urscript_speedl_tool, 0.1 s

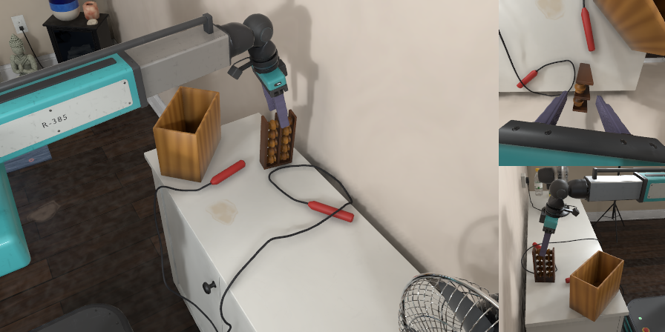R 89 738 981, 24 97 9, -35 0 94, 70. Camera 921, 1 69 72, 100 -1 0

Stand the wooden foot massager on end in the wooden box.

speedl(in_tool([0.008, 0.001, 0.063, 0.00, 0.00, 0.00]), a=5)
rq_move(115)
